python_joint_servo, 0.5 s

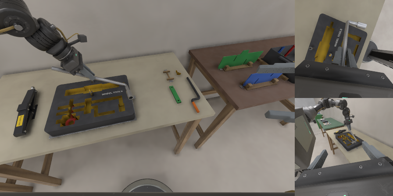R joints -10 71 52 144 -45 39 -89, 321 -269 390, 28 93 -24, 95 -23 20, 110. L joints 117 45 -114 103 -56 22 -94, 561 248 225, 14 -39 -91, -93 -37 2, 16. Torso joints 765. Base. Head 0 50. Camera 127 1 596, 64 0 -77, 0 -100 0
right.servo_j([-0.170, 1.233, 0.912, 2.512, -0.785, 0.687, -1.558])
right.gripper.move(0.110)
left.servo_j([2.036, 0.787, -1.995, 1.795, -0.977, 0.380, -1.649])
left.gripper.move(0.016)
torso.move(0.765)
base.move(0.000, 0.000, 0.000)
head.move(0.001, 0.881)

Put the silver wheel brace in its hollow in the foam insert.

right.servo_j([-0.171, 1.231, 0.918, 2.512, -0.788, 0.691, -1.557])
left.servo_j([2.008, 0.871, -2.056, 1.776, -0.959, 0.423, -1.901])
left.gripper.move(0.000)
